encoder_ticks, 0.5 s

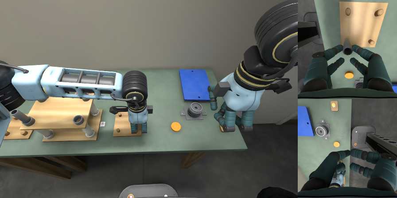R joints 125 67 -100 140 -64 95 72, 300 -199 241, 0 0 -100, -100 0 0, 0, tips 1 1 132, 19 13 105, -19 13 106, -19 -13 106. L joints 88 24 -100 113 -96 81 89, 366 23 68, 0 0 -100, 100 0 0, 18, tips 19 17 131, 19 -17 131, -19 -15 130, -19 15 130. Torso joints 706. Base. Camera 127 -4 557, 60 -2 -80, -4 -100 0
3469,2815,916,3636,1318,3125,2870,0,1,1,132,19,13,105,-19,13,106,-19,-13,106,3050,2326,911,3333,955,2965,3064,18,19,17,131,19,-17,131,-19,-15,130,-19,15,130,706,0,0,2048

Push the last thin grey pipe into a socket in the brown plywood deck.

3469,2815,916,3637,1318,3125,2870,0,0,1,132,19,13,105,-19,13,106,-19,-13,105,3095,2345,959,3357,1017,3010,3018,1,19,11,129,19,-8,128,-19,-8,128,-19,8,128,706,0,0,2048
